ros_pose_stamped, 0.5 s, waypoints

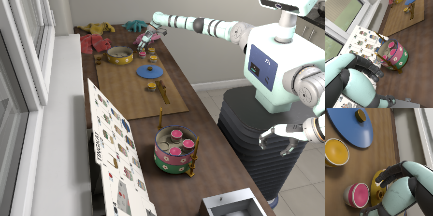R 458 -697 75, 25 -24 -94, 71 71 0, 53, tips 13 6 105, 18 72 105, 3 72 106. L 316 398 275, 6 -6 -100, -70 71 -8, 38, tips 13 -14 104, 18 -65 105, 4 -65 105. Base. Camera 781 778 796, -24 -74 -62, -96 27 5
right_pose: {position: {x: 0.4582, y: -0.6970, z: 0.0752}, orientation: {x: 0.377, y: 0.910, z: -0.065, w: 0.163}}
right_gripper: {position: 0.0531}
right_thumb: {thumb_x: 0.0127, thumb_y: 0.0061, thumb_z: 0.1048}
right_index: {index_x: 0.0180, index_y: 0.0717, index_z: 0.1053}
right_middle: {middle_x: 0.0031, middle_y: 0.0718, middle_z: 0.1055}
left_pose: {position: {x: 0.3156, y: 0.3979, z: 0.2746}, orientation: {x: -0.378, y: 0.925, z: -0.039, w: 0.016}}
left_gripper: {position: 0.0376}
left_thumb: {thumb_x: 0.0130, thumb_y: -0.0144, thumb_z: 0.1043}
left_index: {index_x: 0.0177, index_y: -0.0647, index_z: 0.1055}
left_middle: {middle_x: 0.0036, middle_y: -0.0646, middle_z: 0.1051}
base: {forward: 0.0000, left: 0.0000, turn_left: 0.000}

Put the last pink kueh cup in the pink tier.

right_pose: {position: {x: 0.4596, y: -0.6954, z: 0.0405}, orientation: {x: 0.376, y: 0.910, z: -0.068, w: 0.160}}
right_gripper: {position: 0.0530}
right_thumb: {thumb_x: 0.0127, thumb_y: 0.0065, thumb_z: 0.1047}
right_index: {index_x: 0.0179, index_y: 0.0713, index_z: 0.1052}
right_middle: {middle_x: 0.0032, middle_y: 0.0720, middle_z: 0.1056}
left_pose: {position: {x: 0.3159, y: 0.3979, z: 0.2745}, orientation: {x: -0.378, y: 0.925, z: -0.040, w: 0.015}}
left_gripper: {position: 0.0378}
left_thumb: {thumb_x: 0.0131, thumb_y: -0.0141, thumb_z: 0.1044}
left_index: {index_x: 0.0177, index_y: -0.0646, index_z: 0.1055}
left_middle: {middle_x: 0.0036, middle_y: -0.0650, middle_z: 0.1053}
